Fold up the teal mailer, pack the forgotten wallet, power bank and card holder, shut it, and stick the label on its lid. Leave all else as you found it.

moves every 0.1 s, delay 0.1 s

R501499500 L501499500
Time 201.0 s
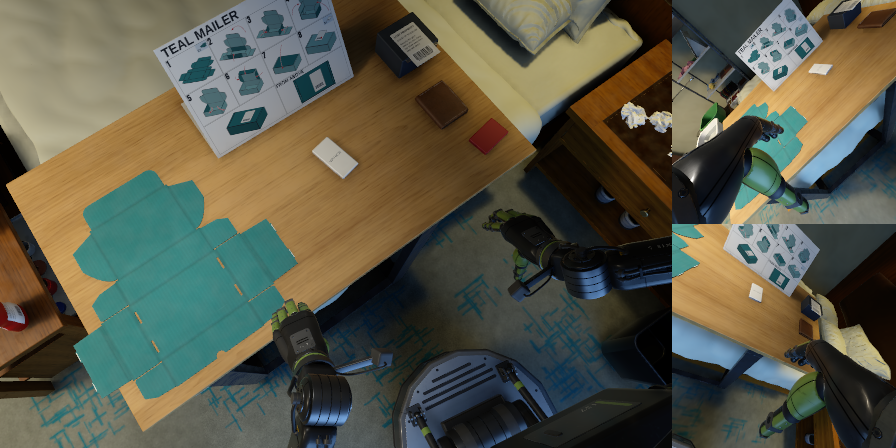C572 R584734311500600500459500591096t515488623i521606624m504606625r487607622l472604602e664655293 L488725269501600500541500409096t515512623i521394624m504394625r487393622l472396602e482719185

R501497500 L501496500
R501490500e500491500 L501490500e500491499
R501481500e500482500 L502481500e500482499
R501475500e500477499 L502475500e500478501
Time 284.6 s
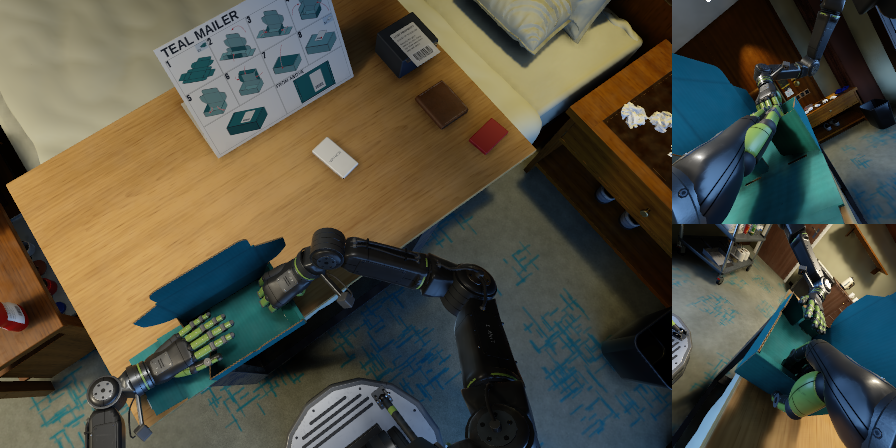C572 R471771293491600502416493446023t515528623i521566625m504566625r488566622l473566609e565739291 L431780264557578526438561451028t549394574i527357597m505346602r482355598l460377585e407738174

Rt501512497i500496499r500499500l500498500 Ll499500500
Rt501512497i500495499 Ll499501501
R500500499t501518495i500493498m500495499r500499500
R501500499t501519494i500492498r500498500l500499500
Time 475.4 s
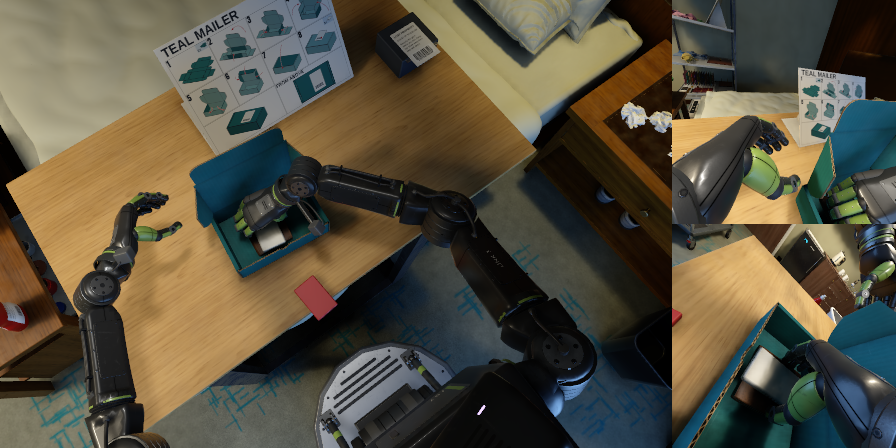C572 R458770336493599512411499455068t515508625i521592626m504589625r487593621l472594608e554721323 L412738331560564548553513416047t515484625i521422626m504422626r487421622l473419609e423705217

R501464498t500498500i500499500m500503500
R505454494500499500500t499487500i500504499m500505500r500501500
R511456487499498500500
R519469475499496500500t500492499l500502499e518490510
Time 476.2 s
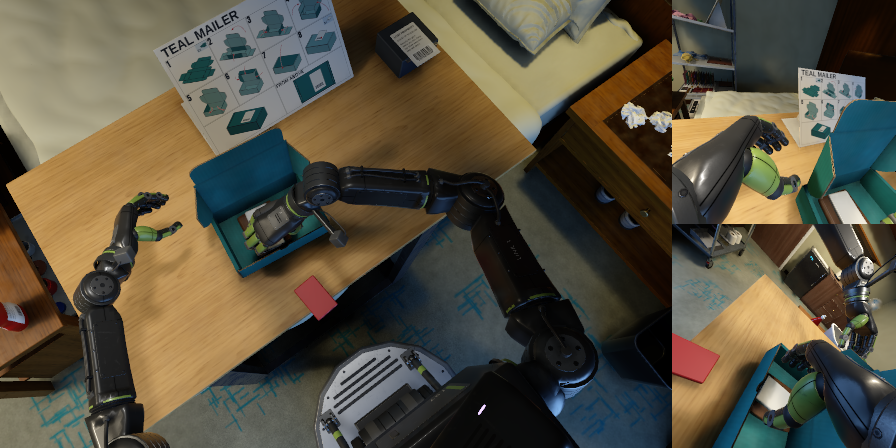C572 R470750319492599510415499448078t515500624i521593625m504593625r487594621l473592608e565714329 L412738331560564548553513416047t515484625i521422626m504422626r487421622l473419609e423705217

R530502459499493499500
R530505458498493499500
R528510461498493499500
R521525471499494499500
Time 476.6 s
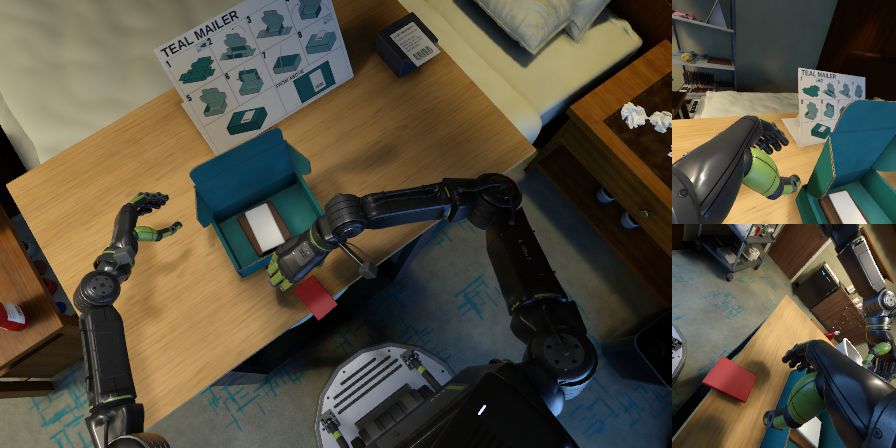C572 R483752302492599508421499439078t515500624i521593625m504593625r487594621l473592608e575717331 L412738331560564548553513416047t515484625i521422626m504422626r487421622l473419609e423705217

R513535483499496499500
R506526492499497500500
hold
R501500500500500500500
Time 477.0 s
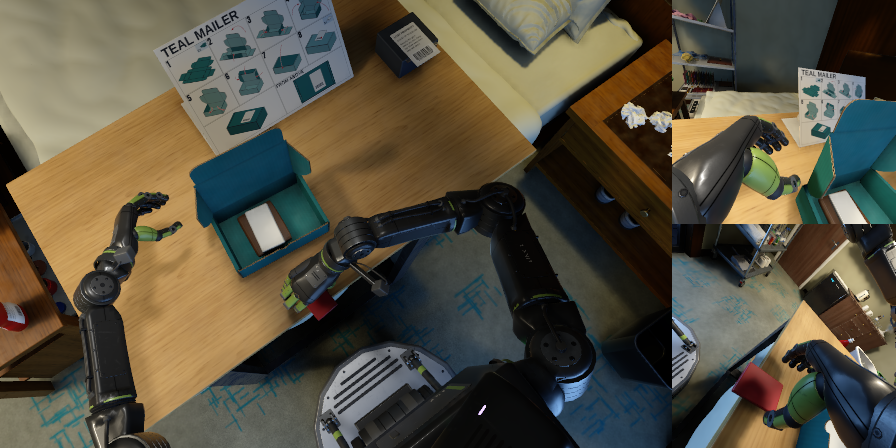C572 R487763295492599507424499435078t515500624i521593625m504593625r487594621l473592608e579724329 L412738331560564548553513416047t515484625i521422626m504422626r487421622l473419609e423705217

hold
R501500500
R501510500
R501520500
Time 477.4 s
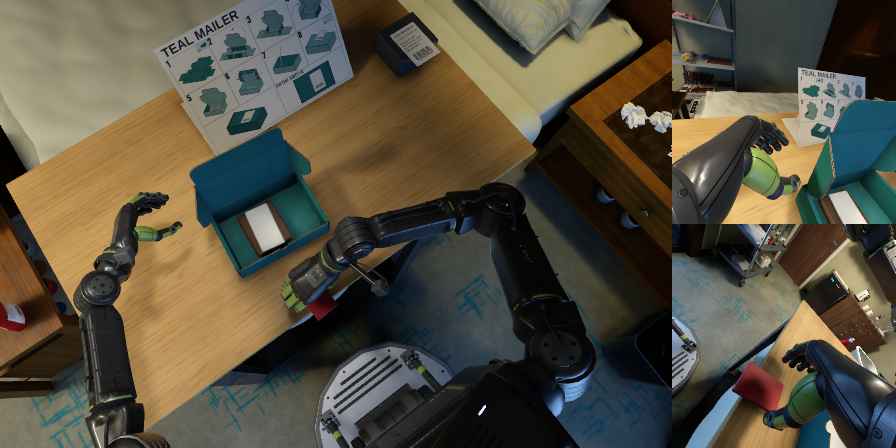C572 R487763295492599507424499435078t515500624i521593625m504593625r487594621l473592608e579724329 L412738331560564548553513416047t515484625i521422626m504422626r487421622l473419609e423705217

R501523500
R501520500
R502517499
R501512499
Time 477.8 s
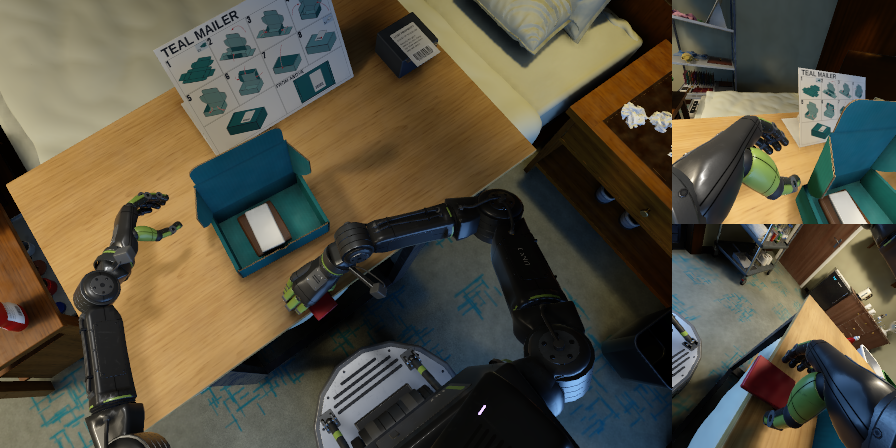C572 R487773295493599507424499435078t515500624i521593625m504593625r487594621l473592608e580729327 L412738331560564548553513416047t515484625i521422626m504422626r487421622l473419609e423705217

R501506499
hold
hold
Rt500507500i500495500m500495500r500494500l500494501
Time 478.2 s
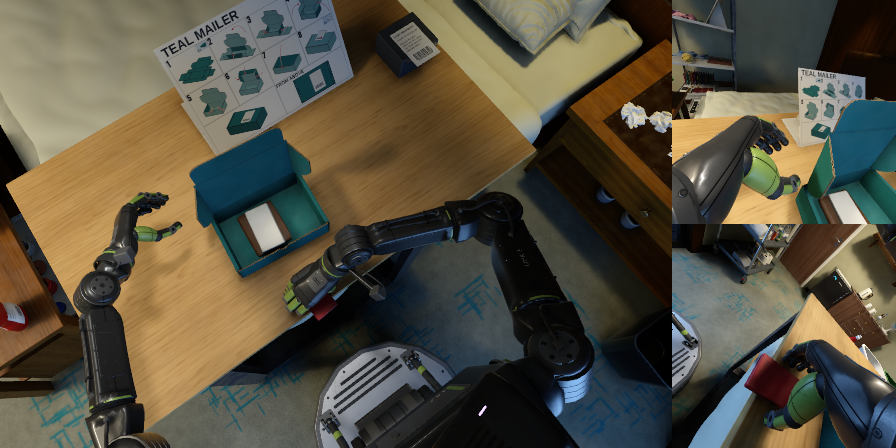C572 R487775295493599507424499435079t515500624i521593625m504593625r487594621l473592608e580730326 L412737331560564548553513416047t515484625i521422626m504422626r487421622l473419609e423705217

Rl500494501
Ri500495500m500495500r500494500l500495501
Rt500507500i500495500m500495500r500495500l499500499
Rt501507501i500494500m500495500r500495500l499503498
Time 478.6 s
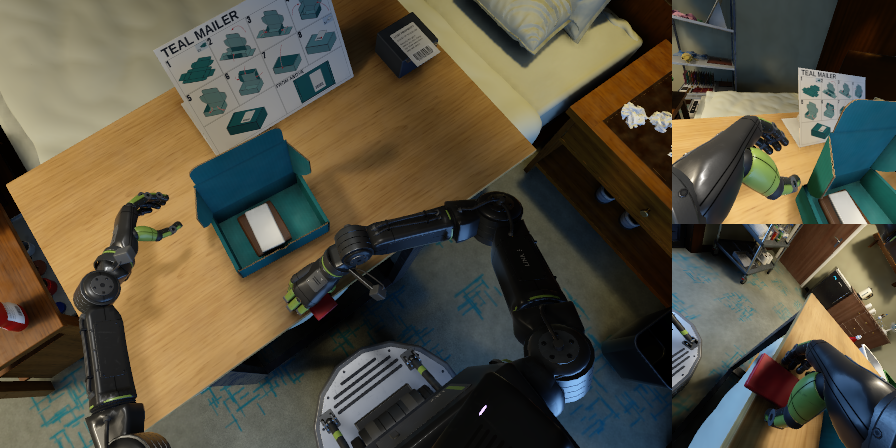C572 R487775295493599507424499435070t514503624i521589625m504588625r487587621l474583611e580730326 L412738331560564548553513416047t515484625i521422626m504422626r487421622l473419609e423705217

Rt501507501m500495500r500495500l499503498
Rt501507500i500494500m500495500r500495500l499504498
R501501500t501506500i500495500m500495500r500495500
Ri500495500m500495500r500495500l499508498
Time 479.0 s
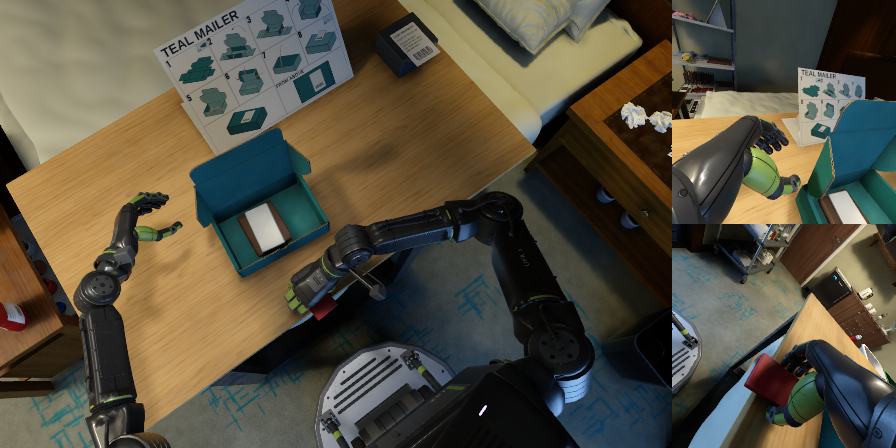C572 R487775295493599507424499435060t515508624i521583625m504582625r487581621l474582611e580730326 L412738331560564548553513416047t515484625i521422626m504422626r487421622l473419609e423705217

Rt500506500i500495500m500495500r500495500
Rt500501500i500495500m499500500r500495500
Ri500495500m500501500r500495500
Ri500495500r500501500
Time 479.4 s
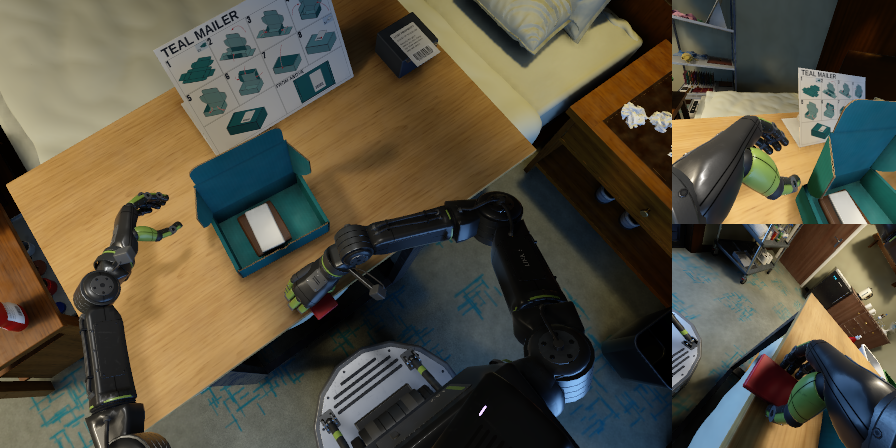C572 R487775295492599507424499435057t515508624i521579625m504579625r487576622l473590609e580730326 L412738331560564548553513416047t515484625i521422626m504422626r487421622l473419609e423705217

Ri500495500
Rt500503500i501500500r501500500
Rt501511500i500496500m500497500
Rt501520499i500492499m500495499r500498500
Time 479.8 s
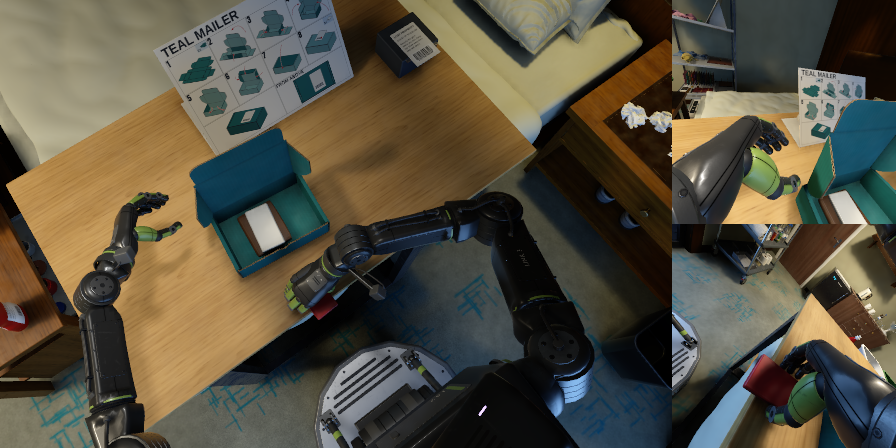C572 R487775295492599507424498435057t515507624i521579625m504580625r488577622l473590609e580730326 L412738331560564548553513416047t515484625i521422626m504422626r487421622l473419609e423705217

Rt501525497i500488498m500494498r500497500l500499500
Ri500488498m500495499
Rt502524497i500487498m500494499r500496499
Rl500498500
